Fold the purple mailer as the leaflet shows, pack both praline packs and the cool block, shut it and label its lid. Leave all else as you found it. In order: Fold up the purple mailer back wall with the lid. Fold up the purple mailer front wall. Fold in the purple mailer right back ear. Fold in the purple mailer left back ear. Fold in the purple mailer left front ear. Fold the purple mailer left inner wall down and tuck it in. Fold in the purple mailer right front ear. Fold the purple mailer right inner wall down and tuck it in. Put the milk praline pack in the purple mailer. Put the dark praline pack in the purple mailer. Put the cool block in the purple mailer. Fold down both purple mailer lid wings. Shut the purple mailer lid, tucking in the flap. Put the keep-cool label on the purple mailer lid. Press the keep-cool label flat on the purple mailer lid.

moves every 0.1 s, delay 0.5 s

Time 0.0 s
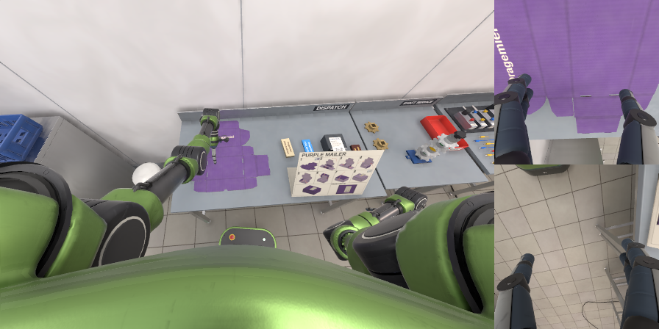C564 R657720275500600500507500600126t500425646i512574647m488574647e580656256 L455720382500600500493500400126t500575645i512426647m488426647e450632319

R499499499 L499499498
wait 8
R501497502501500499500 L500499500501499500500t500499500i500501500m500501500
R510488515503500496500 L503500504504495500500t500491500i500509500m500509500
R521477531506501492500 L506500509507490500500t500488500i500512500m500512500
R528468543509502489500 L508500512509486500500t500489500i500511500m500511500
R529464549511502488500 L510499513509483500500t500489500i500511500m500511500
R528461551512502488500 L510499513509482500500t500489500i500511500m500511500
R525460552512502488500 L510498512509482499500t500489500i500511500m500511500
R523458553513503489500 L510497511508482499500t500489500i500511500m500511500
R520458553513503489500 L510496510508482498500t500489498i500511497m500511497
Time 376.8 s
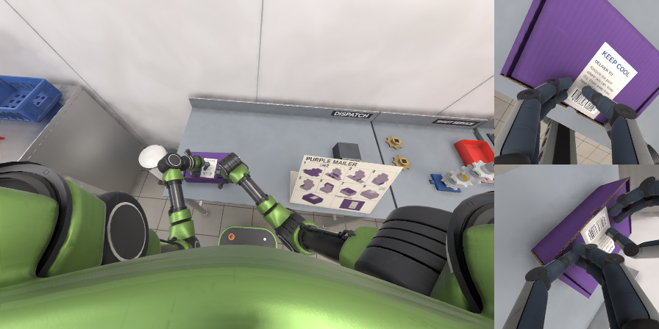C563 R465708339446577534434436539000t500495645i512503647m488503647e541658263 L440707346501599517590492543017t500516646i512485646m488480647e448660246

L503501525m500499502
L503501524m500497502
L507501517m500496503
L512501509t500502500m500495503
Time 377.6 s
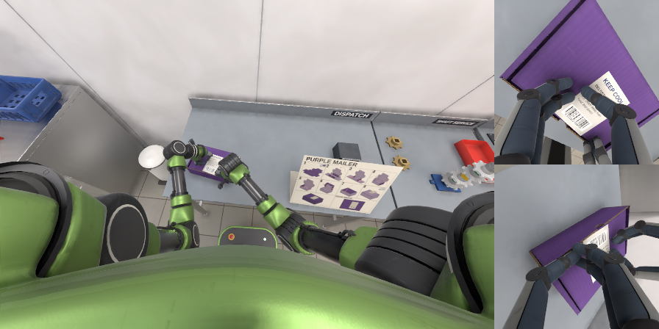C564 R465708339445577534434436539000t500497644i512503646m488503646e541657262 L442707361502599517590491543010t500515645i512485646m488491645e444660260

Rt500503499 L503506475
Rt500502500 L501506472m500499501
Rm500496499 L500505471m500497502
Rt500503499m500496498 L499505471
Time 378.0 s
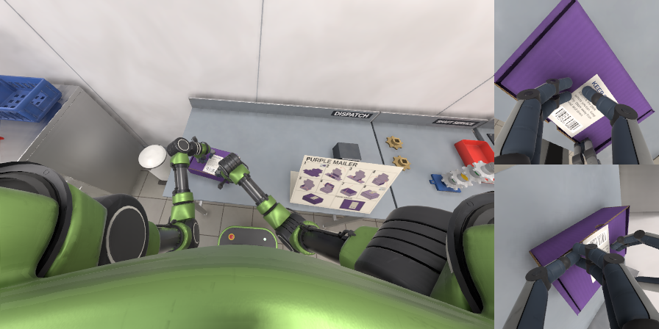C564 R465708339446577534434436539000t500497644i512503646m488503646e541657262 L446706363501598517590492543015t500517645i512485646m488484647e444660261

Ri500495498m500495498 L498505472m500494503
L498505473m500492503
Rt500504498i500494498m500494498 L498505473m500491504
L498505474m500490504
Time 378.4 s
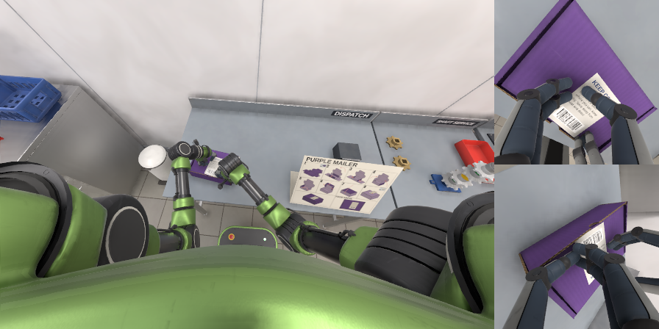C564 R465708338446577534434436540000t500497644i512503646m488503646e541657262 L447707358501598518590491543013t500516645i512485646m488488646e445660255

L499505480m500489504
Rt500503499i500495498m500495498 Lm500488504
Lm500487504
Rt500502499i500496498m500496498
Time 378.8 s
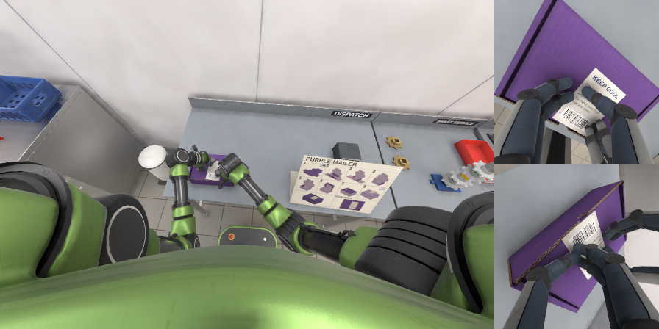C564 R465708338445577534434436539000t500497644i512503646m488504646e541657262 L447707350501598518590491543012t500516645i512485646m488490645e447660248

Lm500486505
Lm500486505
Rm500495498 Lm500485505
Rt500503498i500495497 Lm500484505
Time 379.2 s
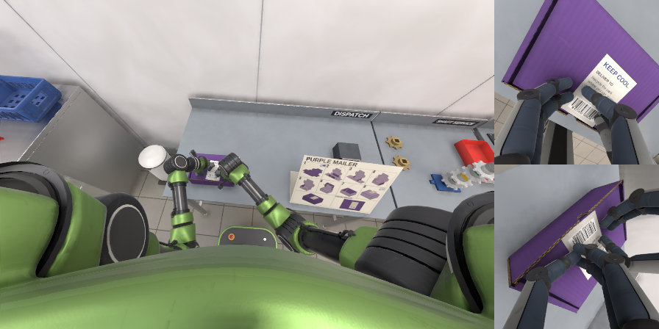C564 R465708339445577534434436539000t500498643i512503646m488503646e541657262 L446707344501598518590491543012t500516645i512485646m488489645e448660242

hold
Lm500483505
R500497499t500508495i500491496m500491495
R501491499t500513492i500487494m500487493 Lm500482506
R503481498t500511493i500489495m500489494 L500501496m500482506
R508471496t500502498i500499498m500498498 L500493496m500481506
R515469495500500501500t500489502i500511501m500510501 L499489497
R520474495501500503500t500485503i500514502m500514502 L499489498m500484504
R523482496502500504500t500485503i500514502m500514502 L505492497498500500500m500497500
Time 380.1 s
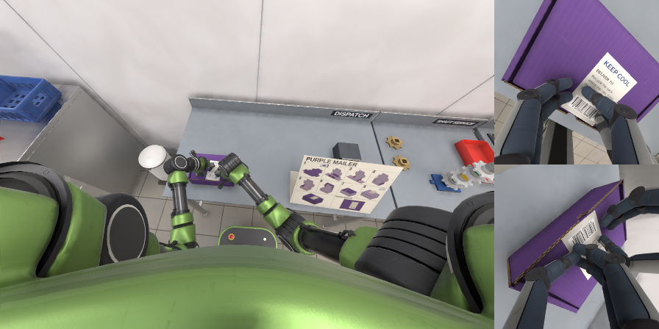C564 R465708338446577534434436540000t500497643i512503645m488503646e541657262 L446707343501598518590491543013t500516645i512485646m488488645e448659242

R524486497503500505500i500510501m500510501 L515496494493500501500m500511497
R525488498503501505500t500493500i500508500m500508500 L525500490489501501500m500514496
R524488498503501505500t500496500i500504500m500505500 L530503488486501501500m500512496
R524489498503501505500t500495500i500505500m500505500 L527508489487501501500
